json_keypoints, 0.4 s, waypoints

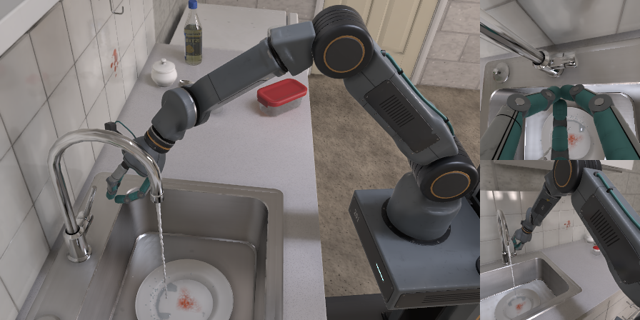R 768 -29 140, 62 16 -77, -54 -62 -57, 3, tips 0 -6 147, 7 4 148, -12 7 146. Camera 613 648 820, -12 -75 -66, -99 11 6
{"arm": {"points": [693.2, -47.3, 232.3, 774.2, -21.4, 146.9, 761.9, -35.6, 133.9], "thumb": [0.0, -6.5, 147.0], "index": [7.4, 4.0, 148.1], "middle": [-11.6, 6.7, 146.4]}}

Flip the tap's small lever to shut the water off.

{"arm": {"points": [703.1, -50.9, 231.3, 783.3, -25.9, 145.1, 772.5, -38.3, 133.7], "thumb": [0.0, -4.9, 146.2], "index": [4.2, 2.3, 146.5], "middle": [-5.6, 3.6, 146.5]}}
